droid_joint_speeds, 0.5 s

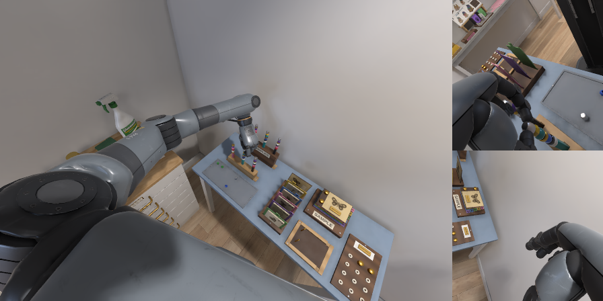R joints 62 138 -79 68 -43 86 112, 255 -683 1361, -26 -12 -96, 93 24 -28, 96, tips 17 -13 122, 29 106 123, 6 107 125, -18 107 121. L joints 56 31 -54 61 99 -89 -100, 571 108 958, 1 -1 -100, 68 73 0, 1, tips 17 -33 107, 25 -57 109, 6 -45 63, -13 -42 57. Torso joints 813. Base. Head 22 53. Camera 120 26 1559, 56 23 -80, 37 -93 0

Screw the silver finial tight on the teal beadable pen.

[0.00, -0.01, 0.00, -0.02, 0.00, 0.00, -0.01, 0.00, 0.000, 0.000, 0.000, 0.000, 0.000, 0.000, 0.000, 0.000, 0.000, 0.000, 0.000, 0.000, 0.00, -0.01, 0.00, -0.01, 0.00, 0.00, 0.00, 1.00, 0.000, 0.000, 0.000, 0.000, 0.000, 0.000, 0.000, 0.000, 0.000, 0.000, 0.000, 0.000, 0.000, 0.000, 0.000, 0.000, 0.00, 0.00]
